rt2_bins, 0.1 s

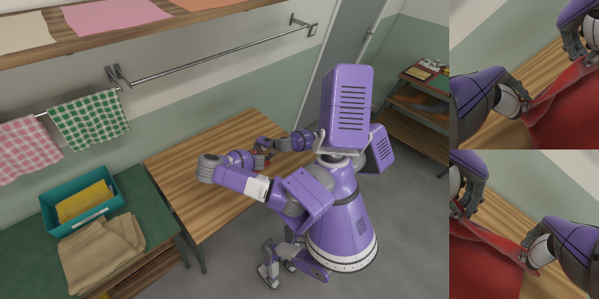R 473 -67 86, 23 2 -97, 97 5 23, 0, tips 17 44 122, 22 59 126, 4 58 125, -13 51 122. L 469 76 85, 22 -1 -98, -97 5 -22, 0, tips 16 -46 121, 24 -58 125, 5 -57 126, -13 -52 122. Base. Camera -84 598 1052, 52 -40 -75, -59 -81 2

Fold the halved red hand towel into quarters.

0 122 128 124 128 123 128 255 128 128 128 128 128 128 128 128 128 128 128 128 123 128 124 129 123 128 255 128 128 128 128 128 128 128 128 128 128 128 128 128 128 128
